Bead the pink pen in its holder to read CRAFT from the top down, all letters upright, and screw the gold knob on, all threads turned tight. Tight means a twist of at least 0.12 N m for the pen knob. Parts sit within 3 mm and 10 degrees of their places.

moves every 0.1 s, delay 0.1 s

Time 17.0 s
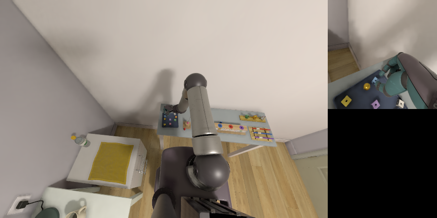C559 R499735378478597486447500585009t515530624i516563625m506544575r490540566l479539559e532600343 E505559

hold
Rr500500499
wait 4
R501499500
hold
hold
hold
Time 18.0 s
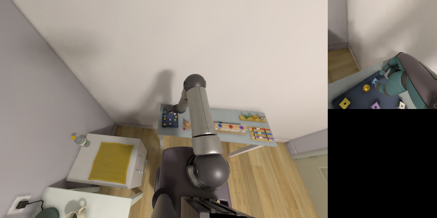C559 R499736379478597486447500585011t515529625i515564625m506544575r490540566l479539560e532601343 E505559

R500505497500499501500
R499511496
R499516495
R499517496500499500500
R500514497
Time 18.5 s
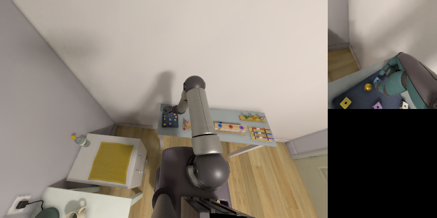C559 R498739378478596486446500584010t515529625i515564625m506544575r490540566l479539560e532604344 E505559

R500510498t500507499i500495500
R501505498500499500500
R501502499500498500500t500506500i501495500
Rt500502499i501497499m500500499l500500499
Rt500508497i501490497m500500497r500500498l500500498
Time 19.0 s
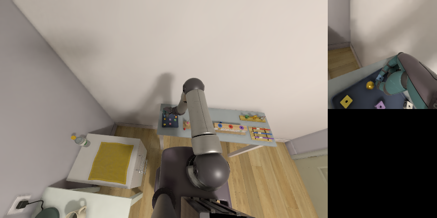C559 R498742378478597486445500584005t515533625i515562626m506544575r490540566l479539560e532608344 E505559

Rt501515494i502485494r500500497l501500497
Rt502516494i503484494m500500497r500500497
Rt502516495m500500497r500500497l501501497
R500499499m500500497r500500497
Rm500500497r500500497l500500498
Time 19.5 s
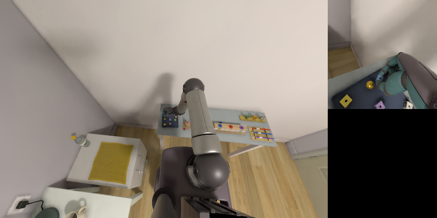C559 R498743378478597485444500583003t515534624i517560625m506544570r490540562l479540556e532608344 E505559

Rm500500497r500500497l500500498
hold
R500499499t503516495m500500497r500501498l500501498
hold
Rm500500497r500501498l500501498
hold
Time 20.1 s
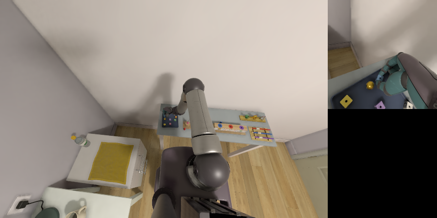C559 R498742378478597485444500583003t515534624i517560625m506544565r490541558l478541553e532608344 E505559

hold
R501491499t504516495m500501499r499502499
R502482498501499500500
R509468496501495500500
R518458493500489500500
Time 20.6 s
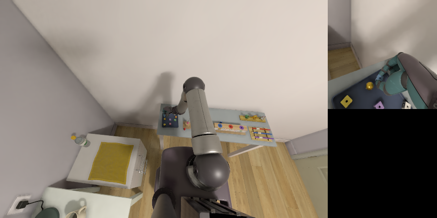C559 R498741378478597485444500583003t516534624i517560625m506545563r490542556l478541551e532606344 E505559

R529455489500483500500e514461494
R537458486500479500500
R541461484500477500500
R543463483499476500500
R544464482499475500500
